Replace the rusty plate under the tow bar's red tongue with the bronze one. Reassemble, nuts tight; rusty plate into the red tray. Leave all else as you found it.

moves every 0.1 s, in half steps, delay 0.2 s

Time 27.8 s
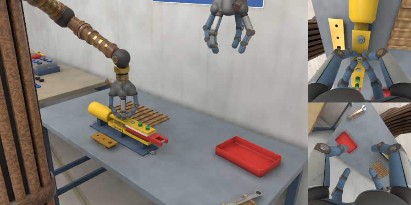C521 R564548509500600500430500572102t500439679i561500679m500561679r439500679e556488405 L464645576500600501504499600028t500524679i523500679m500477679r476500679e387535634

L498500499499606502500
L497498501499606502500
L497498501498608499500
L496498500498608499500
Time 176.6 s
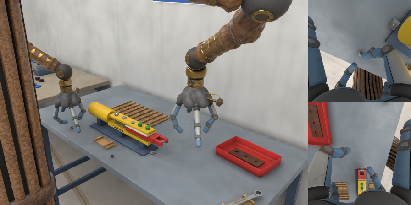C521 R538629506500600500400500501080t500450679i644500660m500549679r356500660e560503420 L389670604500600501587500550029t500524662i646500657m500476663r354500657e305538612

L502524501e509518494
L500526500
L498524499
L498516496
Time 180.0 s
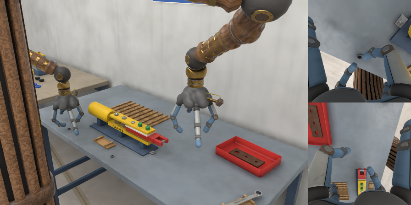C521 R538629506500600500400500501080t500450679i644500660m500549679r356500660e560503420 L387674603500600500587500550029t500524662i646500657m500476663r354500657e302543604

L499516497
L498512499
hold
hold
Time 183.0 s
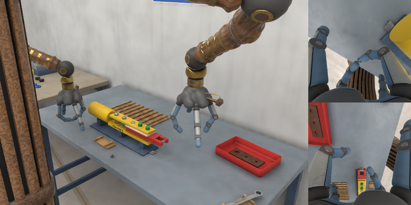C521 R538629506500600500400500501080t500450679i644500660m500549679r356500660e560503420 L394662601500600500578500563011t500516662i619500676m500485662r380500676e300545602

L566436483499460502500e541552491
L580456480500452500500e561574482
L592470476500446500500e578588474
L596478474502444501500e593588474
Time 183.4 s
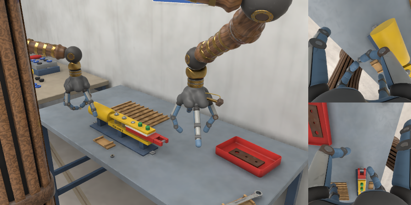C521 R538629506500600500400500501080t500450679i644500660m500549679r356500660e560503420 L409644598500600500555500584011t500516662i616500677m500485662r381500676e308556599

L590482475502446501500e593562496
L583486478500450500500e588550500
L571494482500458500500e577552480
L557500485501464498500
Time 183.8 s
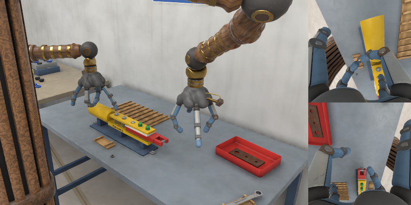C521 R538629506500600500400500501080t500450679i644500660m500549679r356500660e560503420 L429639593500600500515500599011t500516662i616500677m500485662r381500676e328571596

L549504486503468499500
L546506487503472499500
L546506487501472498500
L544504488501474498500
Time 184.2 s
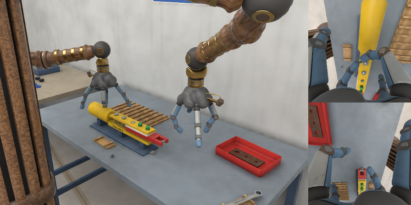C521 R538629506500600500400500501080t500450679i644500660m500549679r356500660e560503420 L443639589499600500487500599011t500515662i616500677m500485662r381500676e341581589

L535504489500478500500e545528467
L523502494500484500500
L510500495501492498500
hold
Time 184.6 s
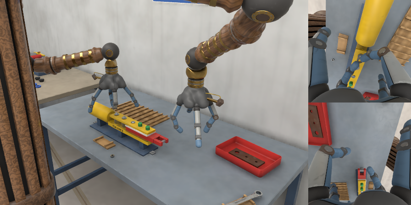C521 R538629506500600500400500501080t500450679i644500660m500549679r356500660e560503420 L452641587499600499469501595011t500515662i616500677m500485662r381500676e350586582

L497500501
hold
hold
hold
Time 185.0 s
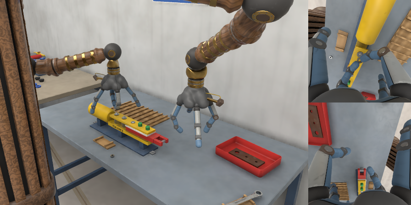C521 R538629506500600501400500501080t500450679i644500660m500549679r356500660e560503420 L453641587500600500467500594011t500515662i616500677m500485662r381500676e350586582

hold
hold
L496498500
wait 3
L497506501
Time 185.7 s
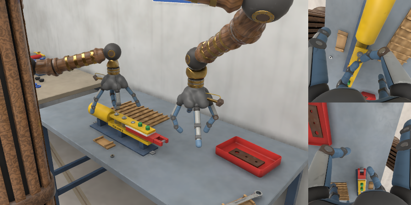C521 R538629506500600501400500501080t500450679i644500660m500549679r356500660e560503420 L453641587500600500467500594011t500515662i616500677m500485662r381500676e350586582

L499514502
L499518502m500504498r501500500
L498520499
L497518501
L497514501m500505497r502500501
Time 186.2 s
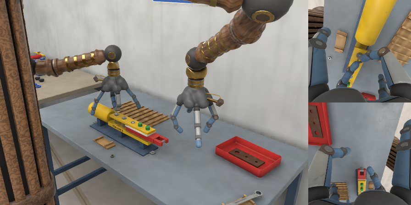C521 R538629506500600501400500501080t500450679i644500660m500549679r356500660e560503420 L453644587500600500467500594011t500515662i616500677m500485663r382500676e350586582

L496510500
L497506498501504498500
L497504501501532498500t500498499m500506496r501500500e501488524
L497504501500564500500i501500500r499500499
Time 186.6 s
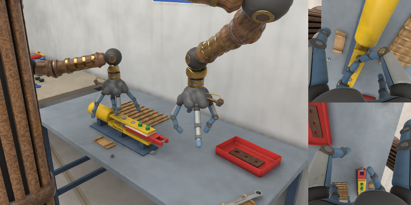C521 R538629506500600501400500501080t500450679i644500660m500549679r356500660e560503420 L453647587500600500467500594011t500515662i616500677m500484663r384500677e349586582

L497502501500576500500r499500499
L497502501500572500500i499500500e505460565
L497502501500546500500
hold
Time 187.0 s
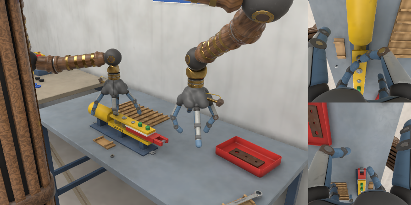C521 R538629506500600501400500501080t500450679i644500660m500549679r356500660e560503420 L453647587500600500506499600011t500515662i617500677m500485662r384500677e349580593

Lt500497498r501500501
hold
hold
L497500501
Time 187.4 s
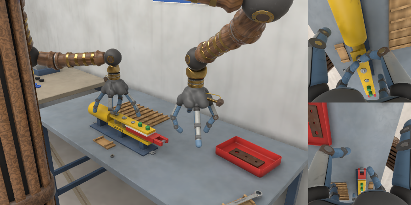C521 R538629506500600501400500501080t500450679i644500660m500549679r356500660e560503420 L453647587500600501526499597011t500515662i615500677m500485662r383500677e349577598

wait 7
Lm500505498
Lt500498499m500502499
Lt500501500m500500499
Lm500499500
Lt500502500m500498500
Lt500503500m500497500
Lt500504500i502500499m500495500r498500499
L497498498t500506501i514500493m500493501r485500492
Lt500505501i521500489r480500488
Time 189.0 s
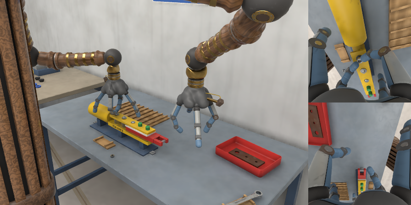C521 R538629506500600501400500501080t500450679i644500660m500549679r356500660e560503420 L453647587500600500526500597017t500518662i615500677m500482662r384500677e349577598

Lt500504501i517500490r480500487
Li515500489r484500489
Li511500491r489500492
Li510500493r493500494
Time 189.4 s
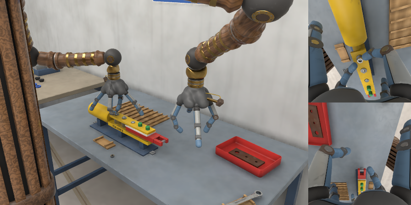C521 R538629506500600501400500501080t500450679i644500660m500549679r356500660e560503420 L453647587500600500526500597028t500524663i634500667m500476663r364500665e349577598

L497496501
L497492501r497500497
L498482499i501500499
L498470496
